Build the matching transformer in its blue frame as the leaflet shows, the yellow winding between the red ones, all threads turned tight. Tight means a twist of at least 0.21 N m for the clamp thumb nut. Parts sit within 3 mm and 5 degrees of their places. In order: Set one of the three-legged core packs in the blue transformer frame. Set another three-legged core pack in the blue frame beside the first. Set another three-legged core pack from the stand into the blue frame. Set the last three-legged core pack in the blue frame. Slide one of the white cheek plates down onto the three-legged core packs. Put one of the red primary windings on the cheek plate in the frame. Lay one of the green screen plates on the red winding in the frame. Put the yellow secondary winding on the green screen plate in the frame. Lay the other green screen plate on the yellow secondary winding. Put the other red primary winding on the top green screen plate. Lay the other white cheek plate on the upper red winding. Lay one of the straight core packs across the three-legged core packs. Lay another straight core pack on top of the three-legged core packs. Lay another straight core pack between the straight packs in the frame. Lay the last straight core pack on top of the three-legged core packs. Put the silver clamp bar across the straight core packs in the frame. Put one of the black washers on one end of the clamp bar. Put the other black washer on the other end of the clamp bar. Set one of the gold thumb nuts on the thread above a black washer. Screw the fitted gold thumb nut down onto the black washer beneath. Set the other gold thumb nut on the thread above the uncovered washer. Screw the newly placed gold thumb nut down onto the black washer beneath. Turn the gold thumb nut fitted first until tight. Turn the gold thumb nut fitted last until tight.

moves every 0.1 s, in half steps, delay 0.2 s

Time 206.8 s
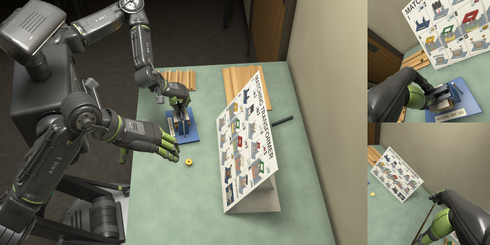C551 R465684375501600501598499521096t515488623i521606624m504606625r487607622l472604602e394682334 L477783497501600500405501468003t514464625i524448626m506444625r490457556l478458551e437709560

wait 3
Lt504489497i499503499m500503499
Lt501496499i500501500m500501500
Lt500501500i500499501m500499500
Lt500503500i500495501m500497500
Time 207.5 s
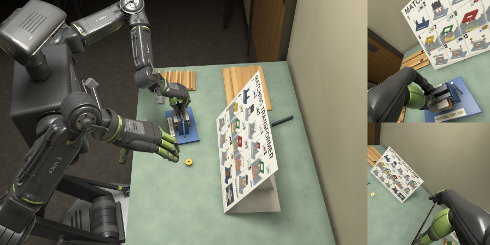C551 R465683375501600501598499521096t515488623i521606624m504606625r487607622l472604602e394682334 L477783496501600500405501468003t514464625i523447626m506444626r490457556l478458551e437709560

Lt500505500i500493501m500495499
Lt501506499i499492498m500492499r500500503l501502502
Lt501503499i500490500m500497500r500501504l501503503
Lt501500499i500494498r500502507l500501504
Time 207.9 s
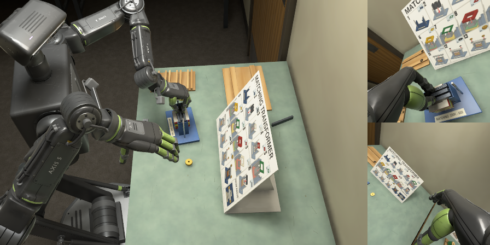C551 R464684375501600501598499521096t515488623i521606624m504606625r487607622l472604602e394682334 L477783496501600500405501468010t514468625i523445627m506440625r490457556l478458551e437709560

L498498503500502500500t500502499i501493499m500498500r500501504l500501503
L498496503502508501500t500513500i501486499m500486500r499500504l500500502
L496496502502516501500r500500502l500500502
L493496502502518501500m500490500r500500502
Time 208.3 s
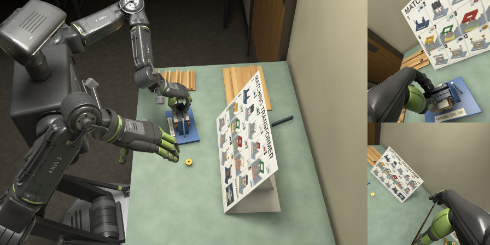C551 R465684375501600501598499521096t515488623i521606624m504606625r487607622l472604602e394682334 L477783497501600500405501469020t515471624i523436625m506436625r490459562l478461555e437709561

L493494502500518503500r500500502l501500502
Lt500501500l501500502
L496500502500504500500r500501501
L498516503r500501501l500500502
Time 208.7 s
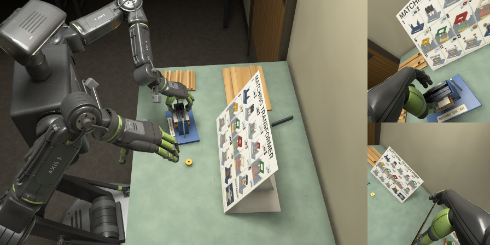C551 R464683375501600501598499521096t515488623i521606624m504606625r487607622l472604602e394682334 L476782497499600501402499481044t515483624i524424625m506424625r490459565l479461558e435708563

L499530502t500494500i500505500m500505500e505514496
L502522501
L504506501t500489500i500510500m500510500
L503500502t500489500i500512500m500512500
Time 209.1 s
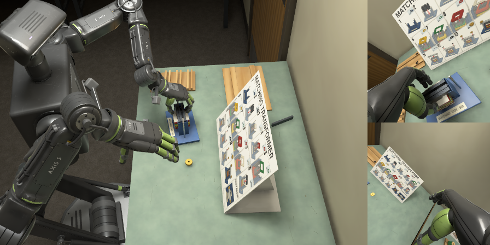C551 R464683375501600501598499521096t515488623i521606624m504606625r487607622l472604602e394682334 L476786497499600501402499482039t515480624i524426625m506426625r490460566l479461560e435710562

L503498502t500498500i500509500m500508500
Lt501499499i499498500m500498499r500500499l500500499
L500498503t501494497i499496499m500497498r500500497l501500497
L500496503t501490497i499498499m500499498
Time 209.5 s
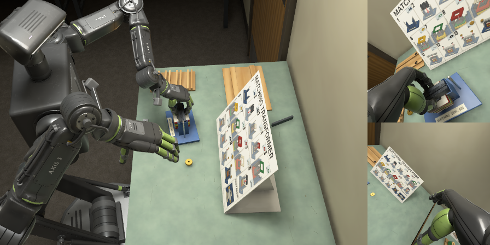C551 R464683375501600501598499521096t515488623i521606624m504606625r487607622l472604602e394682334 L477786497499600501402499482023t515475625i524437626m506436626r490460566l478461560e435710562

L503496502r500500497l501499497
L505496504t501492498i500504499m500505499r500500497l501500497
L503498502t500493499r500500497l500500498
Lr500500497l500500498
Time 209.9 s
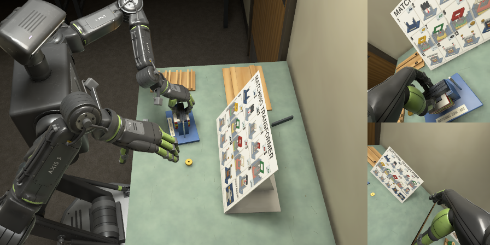C551 R464683375501600501598499521096t515488623i521606624m504606625r487607622l472604602e394682334 L478786497499600501402499482022t515471623i523434625m506434624r490460563l479460556e435710562

L502500501t500494499m500502500
L499500502t500498499i499500500m499500500r500500501l501500500
Lt500501499i500498500m500498500l501500501
L496500502i500497501m500497500
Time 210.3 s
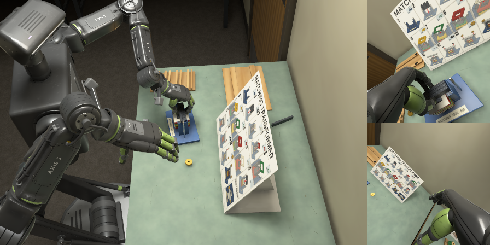C551 R464683375501600501598499521096t515488623i521606624m504606625r487607622l472604602e394682334 L478786497499600501402499482021t515472624i523436624m506436624r490460560l479460554e435710562

Li500498500l500500501
Li500499500
L499498502
hold
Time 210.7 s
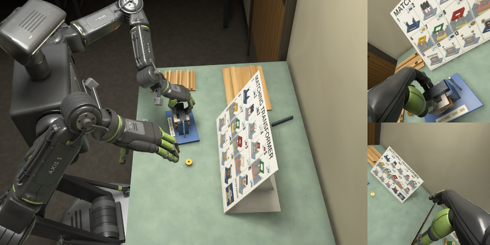C551 R465684375501600501598499521096t515488623i521606624m504606625r487607622l472604602e394682334 L478787497499600501402499482025t515473623i523433625m506433624r490460561l479460555e435710562

Lt501500501
hold
L497496500
L497484500
L499468502
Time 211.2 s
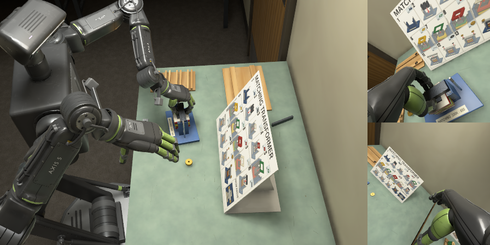C551 R465683375501600501598499521096t515488623i521606624m504606625r487607622l472604602e394682334 L478787497499600501402499482026t516474624i523433624m506433624r490460562l479460555e435710562

L499448502t500499499e495464504
L497430500t499497500i501502501m500503501r500500505l500501504e492456504
L496412502t499497501e486444505
L498398503t499498501m500503501
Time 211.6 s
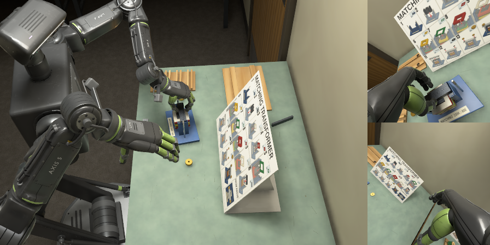C551 R465683375501600501598499521096t515488623i521606624m504606625r487607622l472604602e394682334 L478778497499600501402499482025t516473623i523433624m506433624r490460562l479460556e434704563

L499390502t500501500m500501500
L497398500t501495498i499504499m500503499r500499499l500499499
L498436503t500498500i500501500m500501500r500499500l500499500
L499476502t500494499i499503499m500503499r500500498l500500499
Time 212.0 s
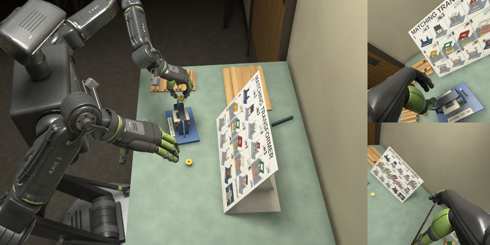C551 R464683375501600501598499521096t515488623i521606624m504606625r487607622l472604602e394682334 L478757497499600501402500482021t515471624i524435625m506436625r490460566l479461559e430692565

Lt500492498i500503499m500503499r500500497l501500497
L499500502t500502500i500499500m500499500r500500501l500500501
Lt500501500i500500501m500500501r500500501l500500501 B501500499
Lt500506502i500498501m500498501r500500502 B506501491
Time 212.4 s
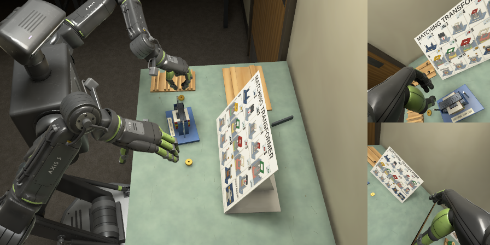C551 R465684375501600501598499521096t515488623i521606624m504606625r487607622l472604602e394682334 L478752497499600501402499482010t515464622i523439624m506439624r490460564l479461557e429691565

Ll500500501 B516503477
B528506460
B538507447
B545508437
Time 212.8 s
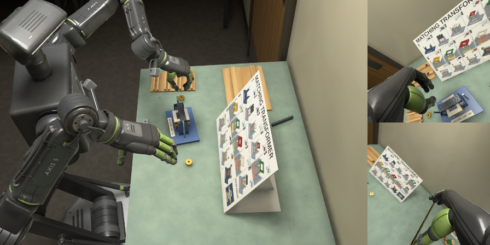C551 R463683372501600501599499516096t515488623i521606624m504606625r487607622l472604602e392682335 L482751494500600501401500486017t515469624i523437625m506437625r490460566l478461559e442691564

B549508431
B549508430
B547507433
B542507440
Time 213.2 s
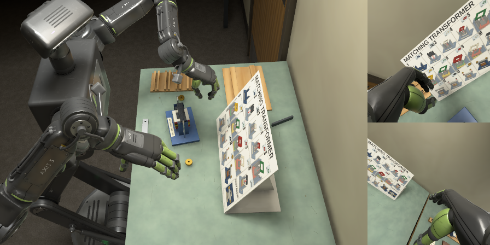C551 R466683365501600501600499497096t515488623i521606624m504606625r487607622l472604602e387683341 L508752480499600501400499505018t515470624i523437625m506437625r490460566l478461560e481691555

B534506451
B524504466
B512502482
hold
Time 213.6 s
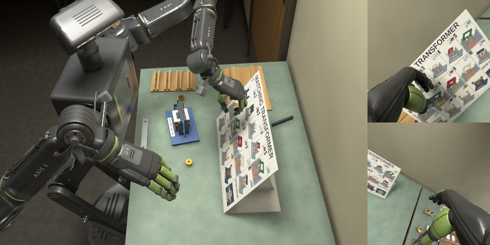C551 R465684356501600501598499480096t515488623i521606624m504606625r487607622l472604602e383683345 L525752462499600501402499522018t515470624i523437625m506437625r490460566l478461560e508691543

hold
hold
L503500502
hold
